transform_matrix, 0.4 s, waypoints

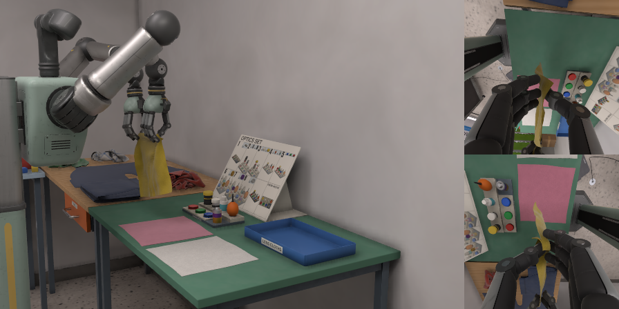R 390 -87 315, 0 1 -100, -100 -10 0, 0, tips 0 -2 140, 23 11 147, 0 14 149, -23 11 146. L 388 98 297, 0 -14 -99, 100 -1 0, 0, tips 0 10 145, 23 -11 146, 0 -8 142, -23 -11 146. Base. Camera -323 -1808 566, 50 85 -17, 86 -51 0
right matrix: 0.098 -0.995 0.001 0.390 -0.995 -0.098 0.007 -0.087 -0.007 -0.002 -1.000 0.315; gripper: 0.000; thumb: 0.000 -0.002 0.140; index: 0.023 0.011 0.147; middle: 0.000 0.014 0.149; ring: -0.023 0.011 0.146
left matrix: 0.008 1.000 0.000 0.388 0.990 -0.008 -0.144 0.098 -0.144 0.002 -0.990 0.297; gripper: 0.000; thumb: 0.000 0.010 0.145; index: 0.023 -0.011 0.146; middle: 0.000 -0.008 0.142; ring: -0.023 -0.011 0.146
base: 0.000 0.000 0.000

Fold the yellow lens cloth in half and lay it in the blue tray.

right matrix: -0.002 -1.000 0.000 0.389 -1.000 0.002 0.007 -0.092 -0.007 0.000 -1.000 0.309; thumb: 0.000 0.002 0.139; middle: 0.000 0.002 0.145; ring: -0.023 0.010 0.147
left matrix: 0.009 1.000 0.008 0.390 0.999 -0.008 -0.053 0.095 -0.053 0.008 -0.999 0.309; thumb: 0.000 0.004 0.142; index: 0.023 -0.012 0.146; middle: 0.000 0.003 0.137
base: 0.000 0.000 0.001
